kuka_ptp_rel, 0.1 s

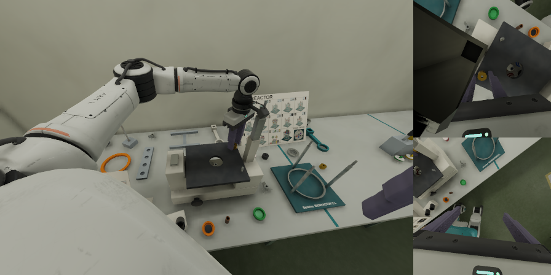R joints 132 43 -96 115 127 -98 72, 336 -162 1160, 0 0 -100, 0 -100 0, 128. L joints 95 34 -99 80 95 -85 -55, 542 199 949, 0 0 -100, -98 18 0, 38. Torso joints 385. Base. Head 36 42. Camera 138 49 1360, 60 44 -67, 59 -81 0

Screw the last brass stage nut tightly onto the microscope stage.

L: PTP_REL {A1 1.19, A2 0.25, A3 0.82, A4 0.65, A5 0.67, A6 -1.58, A7 0.45}
